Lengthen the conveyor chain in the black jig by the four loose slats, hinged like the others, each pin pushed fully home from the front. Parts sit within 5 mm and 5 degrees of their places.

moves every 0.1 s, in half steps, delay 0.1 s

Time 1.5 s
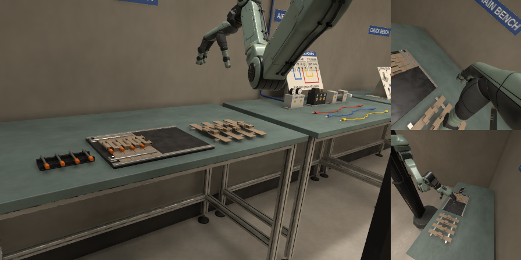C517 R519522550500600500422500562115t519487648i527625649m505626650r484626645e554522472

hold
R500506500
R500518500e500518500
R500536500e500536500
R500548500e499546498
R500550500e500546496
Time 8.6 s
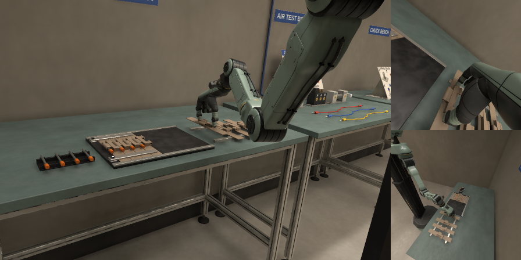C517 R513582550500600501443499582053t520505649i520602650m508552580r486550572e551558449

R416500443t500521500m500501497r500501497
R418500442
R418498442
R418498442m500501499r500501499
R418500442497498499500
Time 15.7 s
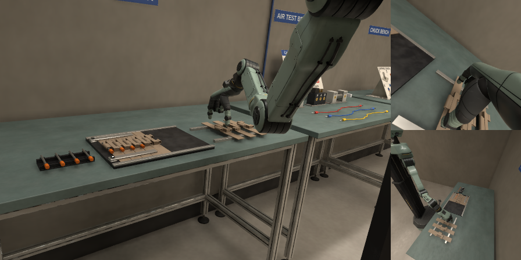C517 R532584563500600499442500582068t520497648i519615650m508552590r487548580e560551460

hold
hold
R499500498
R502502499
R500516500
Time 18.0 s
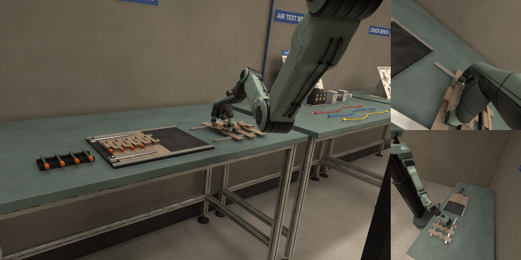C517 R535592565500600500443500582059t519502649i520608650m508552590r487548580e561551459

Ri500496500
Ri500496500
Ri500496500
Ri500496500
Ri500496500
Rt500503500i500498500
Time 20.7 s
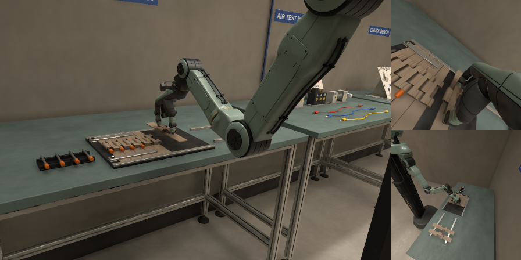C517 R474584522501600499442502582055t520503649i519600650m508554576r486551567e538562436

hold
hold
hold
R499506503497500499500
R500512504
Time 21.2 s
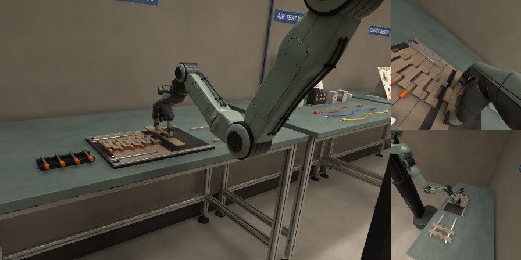C517 R473587521501600498442502582055t520503649i519600650m508554576r486551567e538562435

R500514504497500499500
R498514501
R498510501t499520500r500501500
R498508501
R499504503
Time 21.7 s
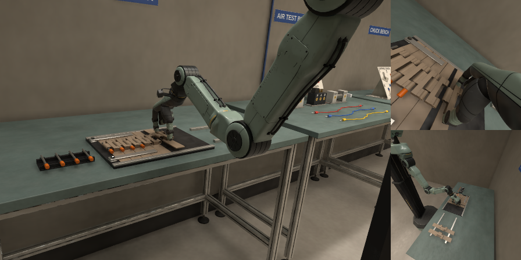C517 R473590522502600497442504582055t519503649i519600650m508554576r486552567e538562435

R499502503
R498504501504500503500
R499506498506500504500
R495504494
R489502492
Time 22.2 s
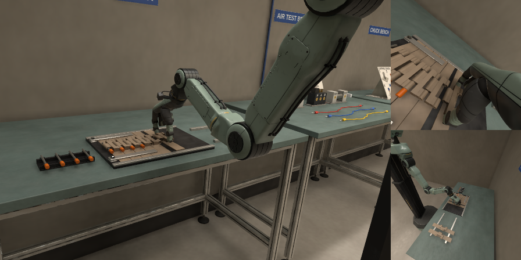C517 R473592522500600499442501582055t518503649i519600650m508554576r486552567e539563433

R488502490
R489502492
R493500495t502520500
hold
R499500498
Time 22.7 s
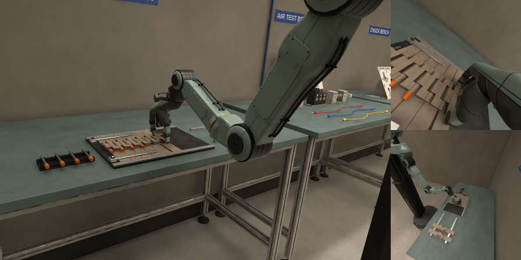C517 R470592521500600499442500582055t518503649i519600650m508554576r486552567e538563433

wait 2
Rt501515500i502486499
Rt500505500i500495500
Rt500499500i500501500
hold
Ri500501500
Rt500499500
Rt500497500i500503500
Rt500493500i500509500m500499504r500498503
Rt500493500i500514500m500500507r500497507
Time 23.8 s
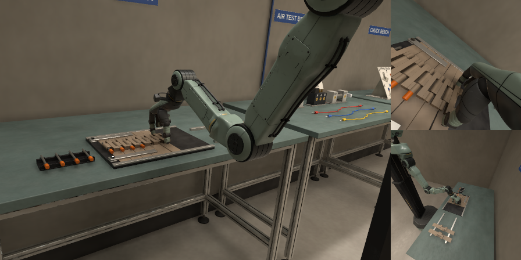C517 R470592520500600499442501582064t519497649i519606650m508554577r486552568e538563433

Rt500496500i500510500m500500507r500497509
R500496500t501500500m500500507r500498508
R503472501t500502500m500499506r500500505
R511450508t500503500m500499505r500500503
R540454527t500503500
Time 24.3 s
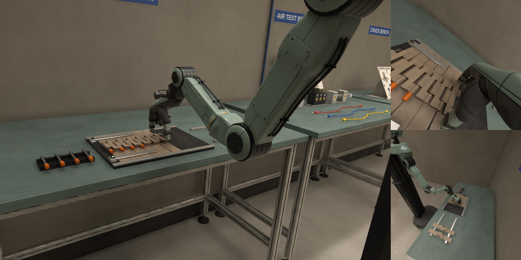C517 R471586521500600500442500582070t519495649i519616650m508553588r487549579e538562434

R570472548r500500501
R588488562
R592498564
R591500562
R588498562
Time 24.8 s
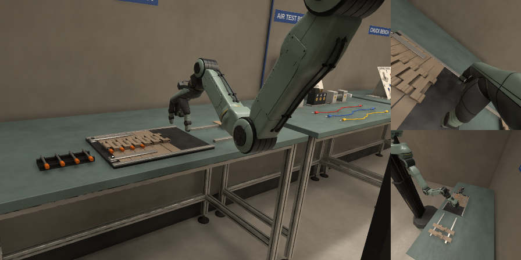C517 R493583537500600499442501582068t520497649i519616650m508553589r486549579e545560443

R588500562
R590502561
R590500561
R590500561
R588498562
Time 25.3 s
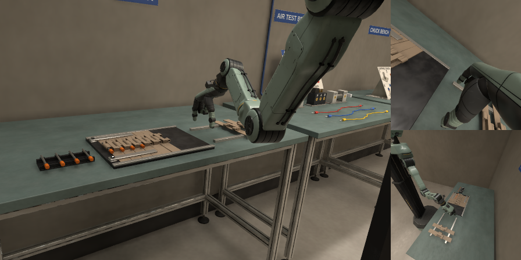C517 R518583554500600499442501581068t520497649i519616650m508553589r486549579e554556453

R588498562
R591498562
R590500561
R590500561503500501500
R588498562
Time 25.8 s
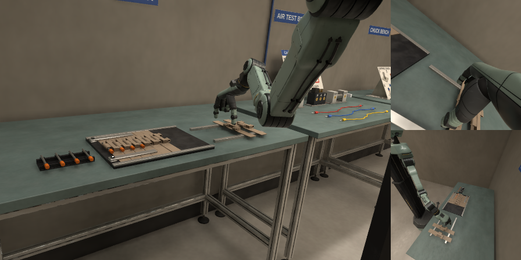C517 R543583571499600499442500581068t520497649i519616650m508553589r486549579e565546466

R590498561
R586500558
R570506548
R548508534
R524506517
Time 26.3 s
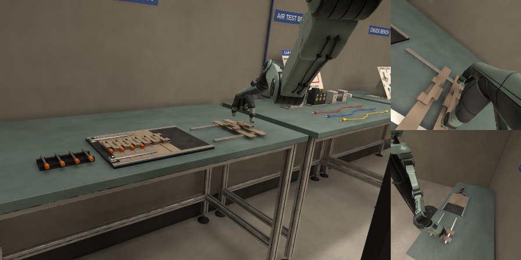C517 R563584585499600499442500581068t520497649i519616650m508553589r486549579e575531478

hold
hold
hold
R498516501
R498530501
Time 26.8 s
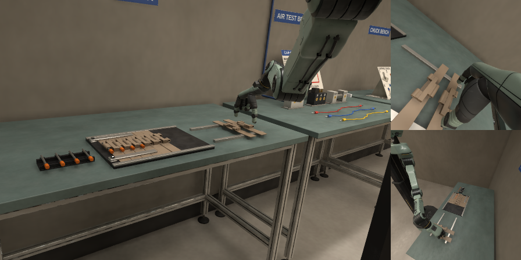C517 R564586586499600500442500581068t520497649i519616650m508553589r486549579e575530479

R498530501
R500522500
R500514500
R499510498
R500504500
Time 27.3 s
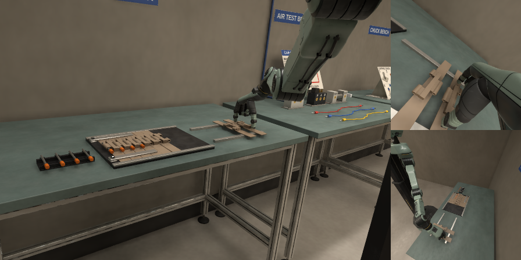C517 R564591586499600500442500582068t520497649i519616650m508553589r486549579e575530479

hold
R500498500
hold
Rt500501500i500499500
Rt500505500i500496500
Ri500496500
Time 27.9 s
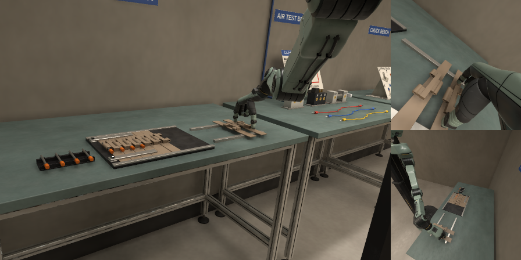C517 R564592586499600500442500582066t520499649i519614650m508553589r486549579e575530479

Rt500504500i500496500
Rt500504500i500496500
Rt500504500i500496500
Rt500504500i500496500
Rt500504500i500496500
Rt500504500i500496500
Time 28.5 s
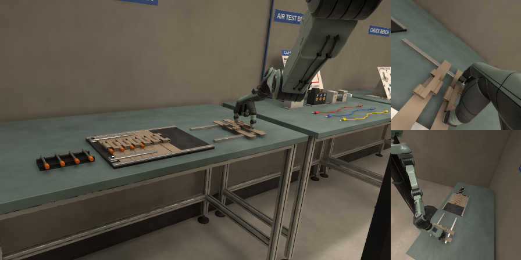C517 R564592586499600500442500582055t520506649i519606650m508553589r486549579e575530479

Rt500502500i500498500
Rt500510500i501491500m500500498r500500498
Rt500517500i501483500m500500496r500500496
R500494500t501520500i502481500
R499470498t501521499i502479499m500500496r500500497
R493448495m500500496r500500497
R469452477m500500496r500500497
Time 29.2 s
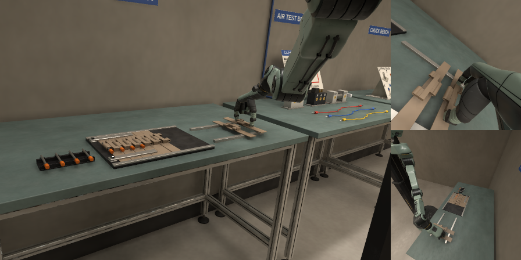C517 R563586585499600500442500582052t520508649i520605650m508553583r487549574e575531478

R442470459m500500496r500501497
R425486447m500500496r500501497
R416494441497500499500
R408500436497500499500i501480499m500501497r500501497
R408502434
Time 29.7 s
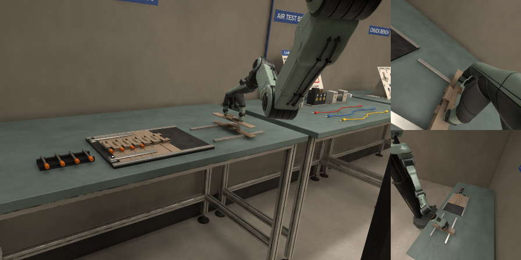C517 R543581571500600500442500582052t520507649i520605650m508553578r486550570e565546466

R406502435
R407500437m500500499r500501498
R408500436
R408500436497500499500
R408500436
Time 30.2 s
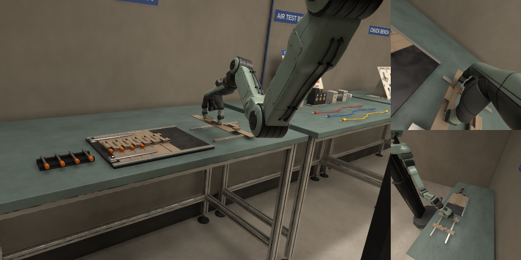C517 R518581553501600500443500582053t520507649i519605650m508554576r486551567e554556453

R408500436
R409500438498498501500
R409500438
R410500435
R410500435
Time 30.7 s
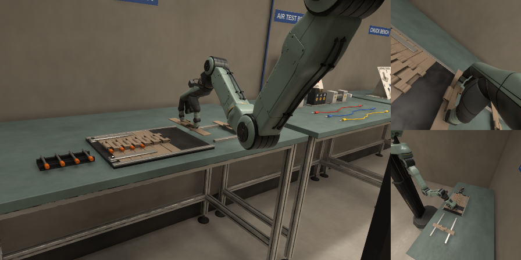C517 R493581536501600499442501582053t520507649i519605650m508554576r486551567e545560443

R424510446497500499500
R450526466
R476528483
R493516495
hold
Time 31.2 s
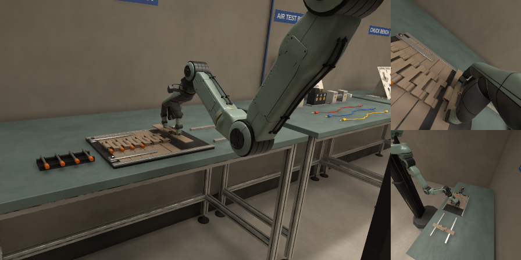C517 R481586527501600498442502582053t520507649i519605650m508554576r486551567e541562438

hold
R499498498
hold
R500500500
R504506498
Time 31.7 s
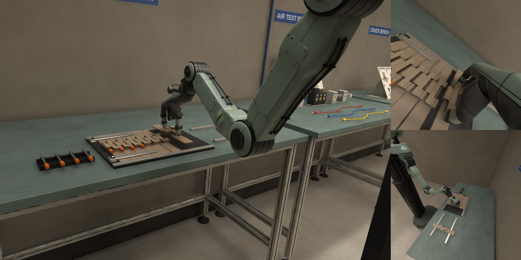C517 R481586527501600498442502582053t520507649i519605650m508554576r486551567e541562437

R505514496498500501500
R502516495
R500512500
R499510503499500498500
R497508504
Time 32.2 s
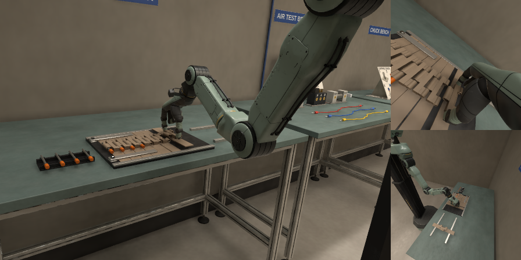C517 R482590527501600497442503582053t520507649i519605650m508554576r486551567e542562437

R496504502
R498502501501500502500
R500504500504500503500
R501506497506500504500
R495504494
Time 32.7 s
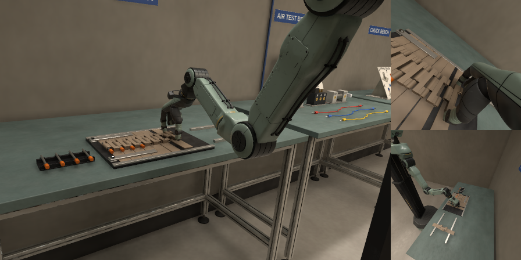C517 R481591527500600498442502582053t520507649i520604650m508554576r486551567e542563436

R488502490
R487500491
R490500494
R496500495
R498500496
